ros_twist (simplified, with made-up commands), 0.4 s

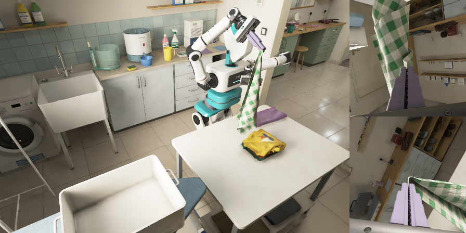R 480 -288 647, 88 -15 -45, -47 -24 -85, 2. L 438 -202 356, 73 -67 -13, 68 73 0, 2. Base. Camera 1058 -1193 952, -68 45 -57, 57 82 -3

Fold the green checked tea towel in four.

right_twist: {linear: {x: 0.000, y: 0.000, z: 0.000}, angular: {x: 0.00, y: 0.00, z: 0.00}}
right_gripper: {position: 0.001}
left_twist: {linear: {x: -0.003, y: 0.016, z: 0.003}, angular: {x: 0.01, y: 0.02, z: -0.06}}
left_gripper: {position: 0.000}
cmd_vel: {linear: {x: 0.000, y: 0.000}, angular: {z: 0.000}}
